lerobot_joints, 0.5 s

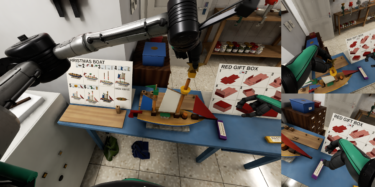R joints 67 81 -88 91 122 -28 -13, 496 -370 182, 2 43 -90, 99 10 7, 30, tips 15 24 124, 24 69 125, 7 69 125, -10 41 66, -22 40 59. L joints 86 23 -73 112 47 -84 97, 469 -87 410, 13 -41 -90, -99 -9 -10, 1, tips 15 -38 124, 24 -53 125, 7 -53 125, -10 -42 56, -22 -42 51. Torso joints 356. Base. Head 12 45. Camera 93 17 634, 67 15 -73, 21 -98 -1
{"right_j1.pos": 67.3, "right_j2.pos": 81.1, "right_j3.pos": -87.8, "right_j4.pos": 91.1, "right_j5.pos": 121.5, "right_j6.pos": -28.1, "right_j7.pos": -13.0, "right_grip.pos": 31, "right_thumb_x.pos": 14.7, "right_thumb_y.pos": 24.5, "right_thumb_z.pos": 124.3, "right_index_x.pos": 23.9, "right_index_y.pos": 69.2, "right_index_z.pos": 124.9, "right_middle_x.pos": 6.7, "right_middle_y.pos": 69.4, "right_middle_z.pos": 125.3, "right_ring_x.pos": -10.0, "right_ring_y.pos": 40.5, "right_ring_z.pos": 65.8, "right_little_x.pos": -21.8, "right_little_y.pos": 39.5, "right_little_z.pos": 59.1, "left_j1.pos": 86.5, "left_j2.pos": 23.3, "left_j3.pos": -73.2, "left_j4.pos": 111.8, "left_j5.pos": 46.9, "left_j6.pos": -83.9, "left_j7.pos": 96.7, "left_grip.pos": 1, "left_thumb_x.pos": 15.1, "left_thumb_y.pos": -37.6, "left_thumb_z.pos": 124.0, "left_index_x.pos": 24.0, "left_index_y.pos": -53.4, "left_index_z.pos": 125.0, "left_middle_x.pos": 6.5, "left_middle_y.pos": -53.1, "left_middle_z.pos": 125.1, "left_ring_x.pos": -10.0, "left_ring_y.pos": -42.1, "left_ring_z.pos": 56.1, "left_little_x.pos": -22.0, "left_little_y.pos": -42.0, "left_little_z.pos": 51.1, "t1.pos": 356.0, "forward.pos": 0.0, "left.pos": 0.0, "turn_left.pos": 0.0, "pan.pos": 12.2, "tilt.pos": 45.1}

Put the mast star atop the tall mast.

{"right_j1.pos": 67.2, "right_j2.pos": 81.1, "right_j3.pos": -87.8, "right_j4.pos": 91.1, "right_j5.pos": 121.6, "right_j6.pos": -28.1, "right_j7.pos": -13.1, "right_grip.pos": 31, "right_thumb_x.pos": 14.9, "right_thumb_y.pos": 23.8, "right_thumb_z.pos": 124.3, "right_index_x.pos": 23.9, "right_index_y.pos": 69.3, "right_index_z.pos": 124.9, "right_middle_x.pos": 6.7, "right_middle_y.pos": 69.4, "right_middle_z.pos": 125.2, "right_ring_x.pos": -10.0, "right_ring_y.pos": 40.6, "right_ring_z.pos": 65.9, "right_little_x.pos": -21.3, "right_little_y.pos": 39.5, "right_little_z.pos": 58.4, "left_j1.pos": 86.1, "left_j2.pos": 23.3, "left_j3.pos": -73.6, "left_j4.pos": 111.5, "left_j5.pos": 47.0, "left_j6.pos": -84.1, "left_j7.pos": 96.3, "left_grip.pos": 0, "left_thumb_x.pos": 18.0, "left_thumb_y.pos": -56.6, "left_thumb_z.pos": 116.9, "left_index_x.pos": 21.9, "left_index_y.pos": -44.0, "left_index_z.pos": 121.4, "left_middle_x.pos": 5.5, "left_middle_y.pos": -43.3, "left_middle_z.pos": 120.2, "left_ring_x.pos": -10.5, "left_ring_y.pos": -41.6, "left_ring_z.pos": 56.8, "left_little_x.pos": -21.6, "left_little_y.pos": -42.0, "left_little_z.pos": 51.0, "t1.pos": 356.0, "forward.pos": 0.0, "left.pos": -0.1, "turn_left.pos": 0.0, "pan.pos": 12.2, "tilt.pos": 45.1}
